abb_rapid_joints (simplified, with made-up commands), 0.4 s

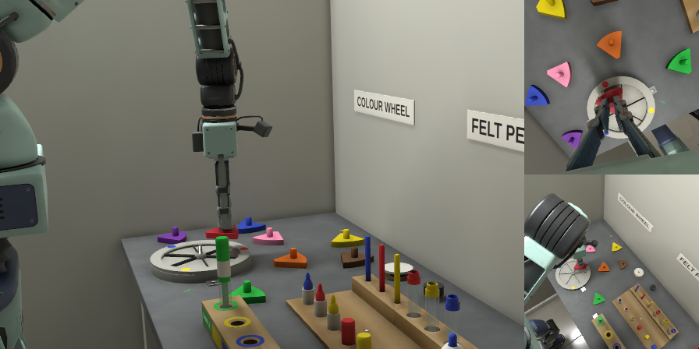R joints 0 46 37 114 -47 36 -97, 411 221 889, -1 0 -100, -25 -97 0, 11. Torso joints 435. Base. Camera 119 -1057 1239, 27 94 -20, 96 -29 -5
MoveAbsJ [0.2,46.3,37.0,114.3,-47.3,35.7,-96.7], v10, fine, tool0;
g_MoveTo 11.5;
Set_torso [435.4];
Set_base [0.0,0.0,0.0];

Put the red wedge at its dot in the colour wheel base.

MoveAbsJ [-1.6,48.8,34.3,113.9,-49.7,33.3,-94.9], v60, fine, tool0;
g_MoveTo 0.0;
Set_base [-0.1,-0.1,0.0];
